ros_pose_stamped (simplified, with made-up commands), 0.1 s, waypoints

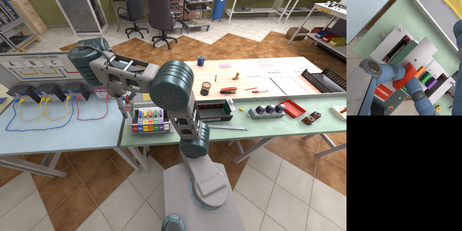R 461 340 306, 25 -1 -97, -2 -100 1, 5, tips 0 -11 156, 98 0 155, 0 13 157, -97 0 156. Base. Camera 13 157 739, 59 -6 -81, -10 -99 0
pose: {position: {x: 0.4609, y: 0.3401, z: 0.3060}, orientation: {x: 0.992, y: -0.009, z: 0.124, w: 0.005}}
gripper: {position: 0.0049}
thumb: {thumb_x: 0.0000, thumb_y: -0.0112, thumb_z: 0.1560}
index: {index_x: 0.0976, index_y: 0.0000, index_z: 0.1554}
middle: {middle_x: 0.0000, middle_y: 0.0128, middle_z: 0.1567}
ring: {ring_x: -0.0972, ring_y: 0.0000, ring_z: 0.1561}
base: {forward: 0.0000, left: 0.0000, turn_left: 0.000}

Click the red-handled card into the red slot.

pose: {position: {x: 0.4768, y: 0.3398, z: 0.2851}, orientation: {x: 0.997, y: -0.014, z: 0.073, w: 0.000}}
gripper: {position: 0.0000}
thumb: {thumb_x: 0.0000, thumb_y: 0.0159, thumb_z: 0.1369}
index: {index_x: 0.0972, index_y: 0.0000, index_z: 0.1556}
middle: {middle_x: 0.0000, middle_y: -0.0292, middle_z: 0.1197}
ring: {ring_x: -0.0979, ring_y: 0.0000, ring_z: 0.1556}
base: {forward: 0.0001, left: 0.0000, turn_left: -0.001}
